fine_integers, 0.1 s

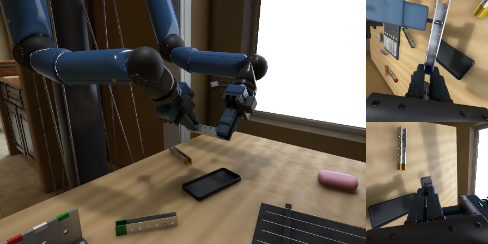R 426 37 149, 0 70 -71, -1 71 70, 9. L 512 63 135, 0 -71 -70, 0 70 -71, 15. Base. Camera 785 -437 332, -61 74 -29, 77 64 0
42586,3725,14950,-66,29007,11946,865,51193,6278,13500,-28,28966,-12071,1547,0,0,0

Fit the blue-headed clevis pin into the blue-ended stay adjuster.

42507,3125,15523,-56,28992,11933,28,51158,6294,13507,-13,28986,-12074,0,-1,1,0
